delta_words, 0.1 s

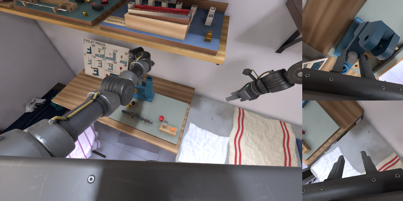R 442 545 379, -23 93 29, 78 0 62, 44. L -75 618 557, 1 100 0, 8 0 -100, 34. Base. Head 2 57. Camera 1600, 0 84 54, 100 0 0

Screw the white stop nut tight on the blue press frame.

R right 0 L right 0 ccw 2 B500500500 E501500
